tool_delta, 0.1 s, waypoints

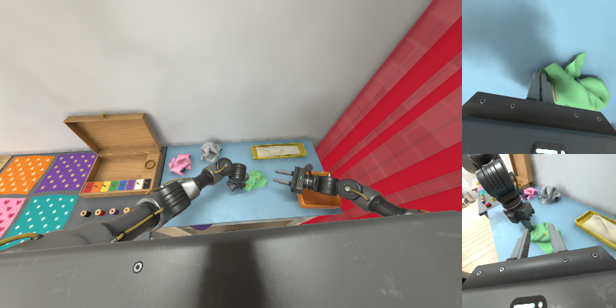R 219 675 314, -86 34 38, 40 0 92, 37. L 39 819 320, 5 99 12, 79 -11 60, 2. Base. Head -5 57. Camera 839, 0 84 54, 100 0 0

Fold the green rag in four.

L502503485501498499498 B500500500 E501500
